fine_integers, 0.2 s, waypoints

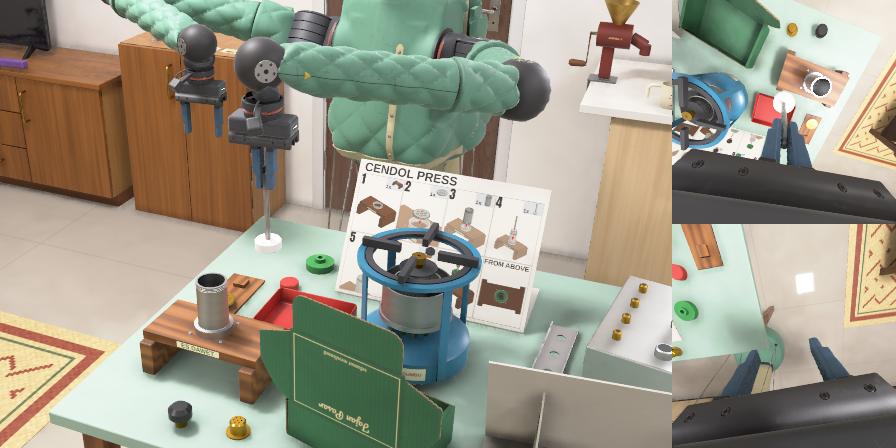R 530 -281 272, 0 0 -100, 20 -98 0, 69. L 924 153 389, -1 1 -100, 19 -98 -1, 9. Base. Camera 2047 895 992, -78 -42 -45, -48 88 1
53031,-28099,27240,-31215,-3111,19,6855,92428,15265,38929,-31209,-2991,175,926,0,0,0

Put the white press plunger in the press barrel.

53056,-28136,27228,-31200,-3109,15,6855,96009,9838,37252,-31221,-2988,45,144,-2,2,1
